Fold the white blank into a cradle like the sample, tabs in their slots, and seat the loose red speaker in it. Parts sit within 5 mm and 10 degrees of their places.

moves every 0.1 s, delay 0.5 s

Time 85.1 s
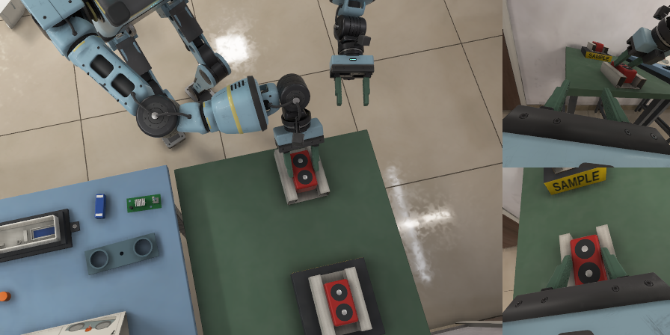C573 R528795339517575436403500475056e443761362 L561797386498509400400500502060e562764512

R500500500
hold
hold
hold
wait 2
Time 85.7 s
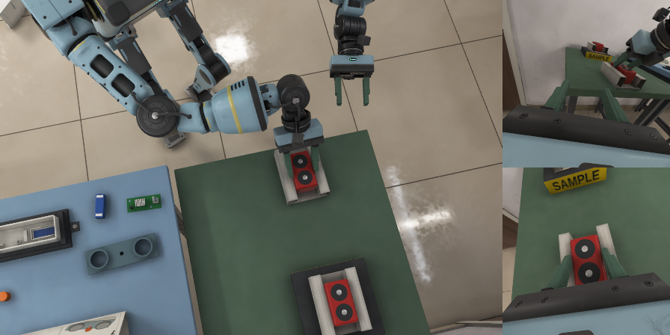C573 R528795340517574435403500475056e443762363 L561797386498509400400500502060e562764512

R500499500
R500499500500500500517
hold
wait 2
R500499500
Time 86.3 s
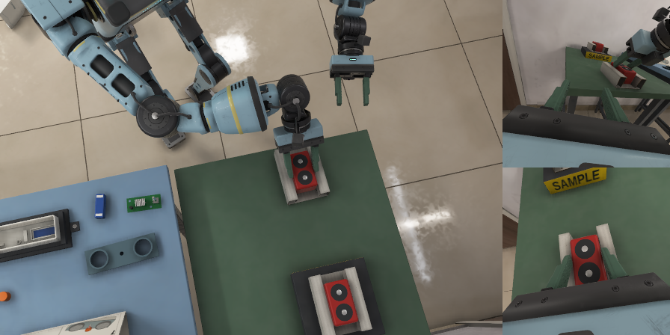C573 R528795339517575436403500475056e443762362 L561797386498509400400500502060e562764512

R500493500
R500484500
R500472501
R500464501
R500459500
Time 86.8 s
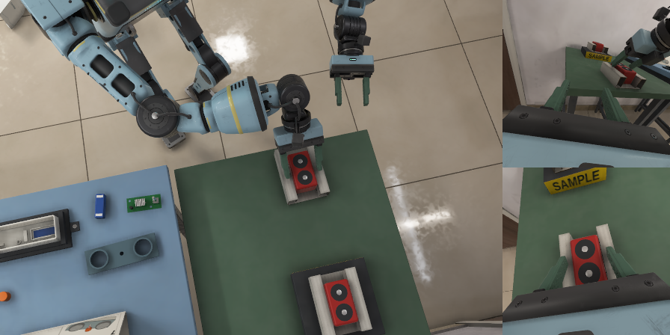C573 R528795339517575436403500475073e443762362 L561797386498509400400500502060e562764512

R500461500
R500472500
R500483500
R500493500
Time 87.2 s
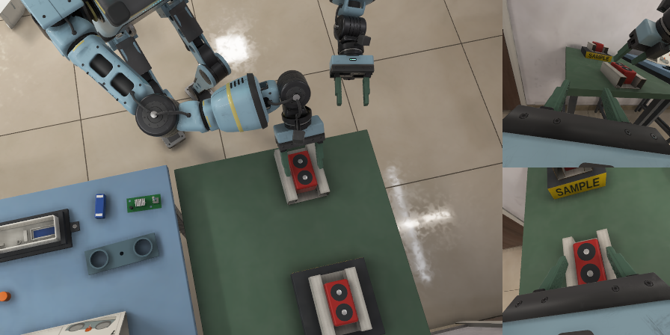C573 R528788339517575436403500475073e443758362 L561797386498509400400500502060e562764512

hold
hold
hold
hold
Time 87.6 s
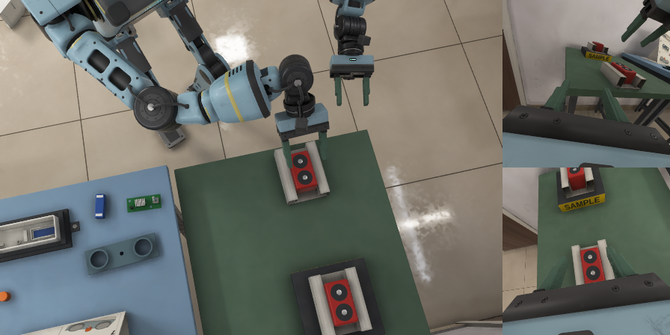C573 R528773340517575435403500475073e445750362 L561797386498509400400500502060e562764512

hold
hold
hold
hold
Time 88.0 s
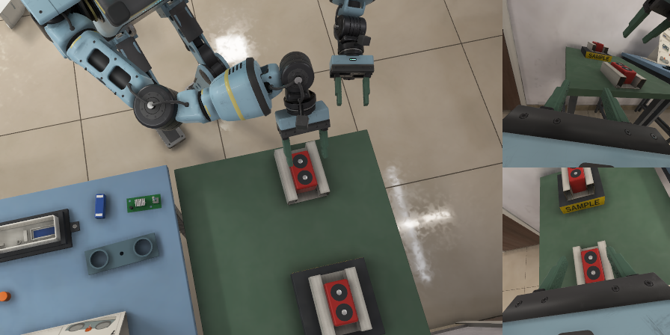C573 R528771340517575435403500475073e445749362 L561797386498509400400500502060e562764512

hold
hold
hold
hold
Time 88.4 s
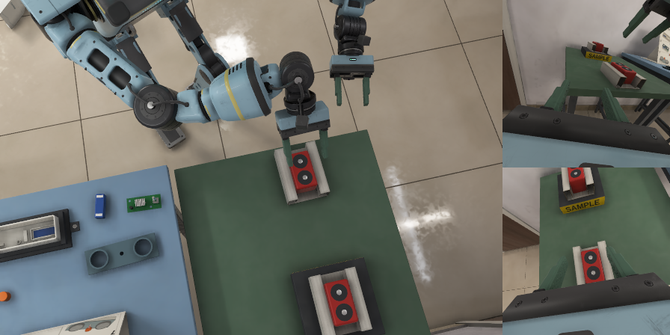C573 R528771340517575435403500475073e445749362 L561797386498509400400500502060e562764512

hold
hold
hold
hold
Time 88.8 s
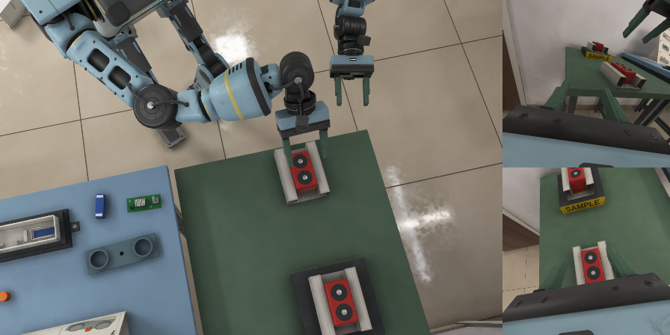C573 R528771340517575435403500475073e445749362 L561797386498509400400500502060e562764512

done
